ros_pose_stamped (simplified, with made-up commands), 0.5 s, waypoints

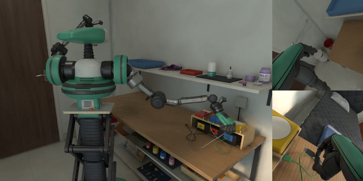R -133 -836 110, 7 -3 -100, -82 -57 -4, 0, tips 17 37 107, 20 52 108, 6 44 67, -10 42 59, -22 41 54. L 484 77 625, 0 0 -100, -100 0 0, 96, tips 15 12 123, 21 -106 124, 4 -106 125, -13 -107 122, -28 -104 102. Base. Camera -1097 -319 636, 97 2 -26, 2 -100 -1
right_pose: {position: {x: -0.1329, y: -0.8359, z: 0.1095}, orientation: {x: -0.887, y: 0.461, z: -0.036, w: 0.005}}
right_gripper: {position: 0.0000}
right_thumb: {thumb_x: 0.0172, thumb_y: 0.0371, thumb_z: 0.1066}
right_index: {index_x: 0.0197, index_y: 0.0519, index_z: 0.1080}
right_middle: {middle_x: 0.0063, middle_y: 0.0441, middle_z: 0.0669}
right_ring: {ring_x: -0.0097, ring_y: 0.0418, ring_z: 0.0592}
right_little: {little_x: -0.0217, little_y: 0.0408, little_z: 0.0535}
left_pose: {position: {x: 0.4841, y: 0.0770, z: 0.6253}, orientation: {x: 0.707, y: -0.707, z: -0.002, w: 0.001}}
left_gripper: {position: 0.0960}
left_thumb: {thumb_x: 0.0150, thumb_y: 0.0120, thumb_z: 0.1231}
left_index: {index_x: 0.0211, index_y: -0.1057, index_z: 0.1242}
left_middle: {middle_x: 0.0040, middle_y: -0.1062, middle_z: 0.1253}
left_ring: {ring_x: -0.0125, ring_y: -0.1069, ring_z: 0.1215}
left_little: {little_x: -0.0281, little_y: -0.1044, little_z: 0.1022}
base: {forward: 0.0000, left: 0.0000, turn_left: 0.000}

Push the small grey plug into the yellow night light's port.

right_pose: {position: {x: -0.1168, y: -0.8624, z: 0.1100}, orientation: {x: -0.897, y: 0.441, z: -0.012, w: 0.034}}
right_thumb: {thumb_x: 0.0182, thumb_y: 0.0416, thumb_z: 0.1047}
right_index: {index_x: 0.0199, index_y: 0.0474, index_z: 0.1053}
right_middle: {middle_x: 0.0064, middle_y: 0.0440, middle_z: 0.0670}
right_little: {little_x: -0.0214, little_y: 0.0409, little_z: 0.0536}
left_pose: {position: {x: 0.4839, y: 0.0769, z: 0.6256}, orientation: {x: 0.707, y: -0.707, z: 0.000, w: 0.000}}
base: {forward: 0.0000, left: -0.0001, turn_left: 0.000}
